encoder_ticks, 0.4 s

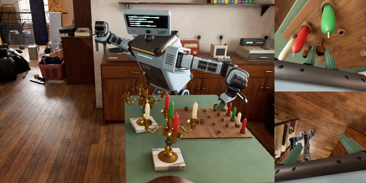R joints 157 84 -91 127 -63 115 -130, 320 -388 234, 0 0 -100, 0 -100 0, 110. L joints -50 55 87 90 104 -108 -120, 140 660 59, 1 -40 -92, 100 3 0, 24. Torso joints 366. Base. Camera 1362 1376 702, -58 -72 -38, -78 63 1
3838,2998,1015,3497,1334,3361,570,110,1484,2669,3034,3071,3237,820,688,24,366,0,0,2048

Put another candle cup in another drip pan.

3838,2997,1014,3496,1334,3360,570,110,1464,2720,3136,3074,3284,776,831,0,366,0,0,2048
